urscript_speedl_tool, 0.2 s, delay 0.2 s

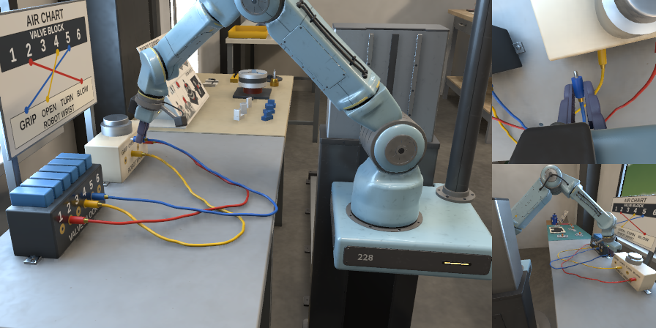R -261 407 1177, -31 95 5, 13 -1 99, 13. Camera 524, 0 38 93, 100 0 0

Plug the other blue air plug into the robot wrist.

speedl(in_tool([0.000, 0.000, 0.000, 0.00, 0.00, 0.00]), a=5)
rq_move(255)
